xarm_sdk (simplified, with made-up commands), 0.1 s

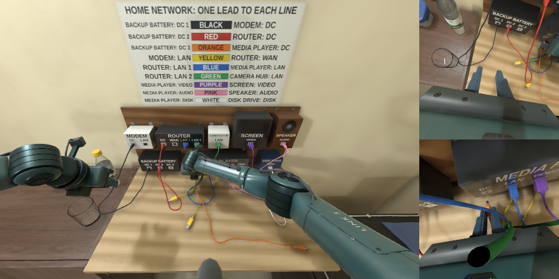R 608 63 58, 51 0 -86, 0 -100 -1, 10. L 416 318 218, 49 0 -87, 2 -100 0, 30. Base. Head 0 34. Camera 118 0 591, 83 0 -56, 0 -100 0
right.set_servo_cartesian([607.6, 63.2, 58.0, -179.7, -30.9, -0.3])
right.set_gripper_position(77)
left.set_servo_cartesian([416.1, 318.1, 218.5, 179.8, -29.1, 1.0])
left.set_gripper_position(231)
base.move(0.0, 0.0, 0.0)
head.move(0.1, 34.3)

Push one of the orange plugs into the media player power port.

right.set_servo_cartesian([612.4, 61.6, 57.9, -179.6, -30.9, -0.3])
right.set_gripper_position(0)
base.move(0.2, 0.0, 0.0)
